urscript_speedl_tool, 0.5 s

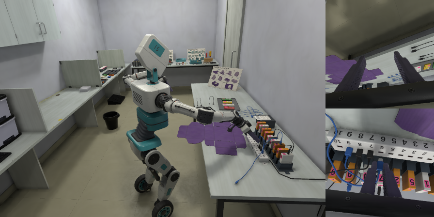R 613 770 1128, 69 72 -6, 9 0 100, 15. L 40 647 1881, 53 82 -24, 41 0 91, 70. Base. Camera 860, -2 40 91, 100 6 0

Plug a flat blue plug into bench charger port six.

speedl(in_tool([0.024, -0.002, 0.026, 0.01, -0.02, -0.01]), a=5) # right
rq_move(254) # right
speedl(in_tool([0.000, 0.000, 0.000, 0.00, 0.00, 0.00]), a=5) # left
rq_move(115) # left
set_base([0.000, 0.000, 0.000])
